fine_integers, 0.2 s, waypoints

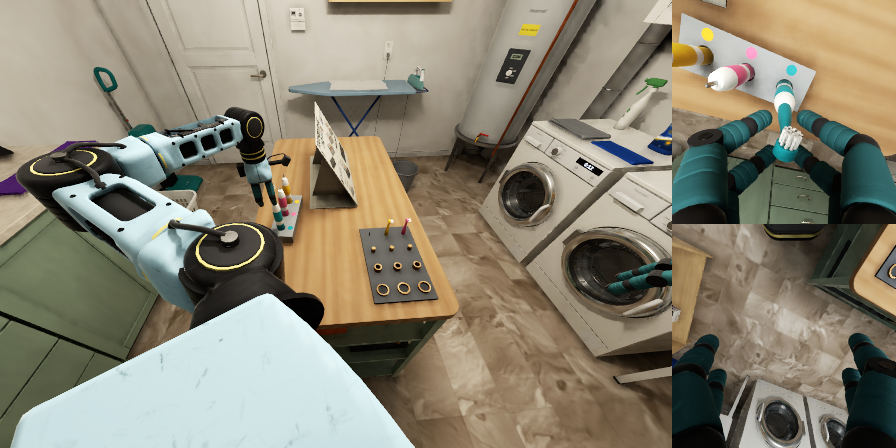R 565 -70 286, 0 0 -100, 0 100 0, 112, tips 19 -66 131, 19 66 131, -19 66 131, -19 -66 131. L 188 631 166, 1 -1 -100, -21 -98 0, 21, tips 19 19 131, 19 -18 131, -19 -13 129, -19 14 130. Base. Head 59 45. Camera 95 72 595, 36 60 -71, 86 -52 0
56524,-7030,28649,-17,-31392,34,11170,1858,-6584,13116,1857,6568,13122,-1857,6568,13122,-1857,-6569,13122,18824,63111,16553,31182,-3357,176,2095,1898,1899,13053,1857,-1816,13080,-1857,-1297,12938,-1857,1358,12955,0,0,0,10268,7931

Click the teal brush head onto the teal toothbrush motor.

56517,-7049,28655,-17,-31396,14,11170,1858,-6583,13117,1857,6567,13123,-1857,6567,13123,-1857,-6567,13123,18862,63102,18078,31183,-3373,169,4098,1898,2811,13136,1857,-2851,13129,-1857,-2616,13086,-1857,2646,13103,-3,9,-3,10261,7931
